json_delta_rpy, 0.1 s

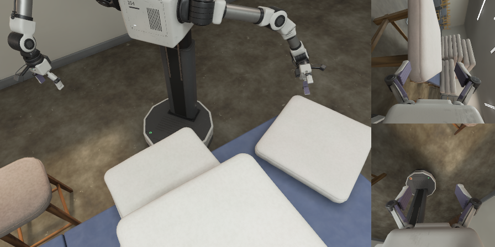R 563 -247 324, 0 0 -100, 0 -100 0, 96. L -58 788 92, 90 40 -18, 25 -13 96, 96. Camera 998 646 1048, -52 -30 -80, -42 90 -6

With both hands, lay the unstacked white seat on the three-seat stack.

{"left": {"position": {"x": -1.9, "y": -9.7, "z": -11.4}, "rotation": {"roll": -1.1, "pitch": -2.8, "yaw": 2.5}}}
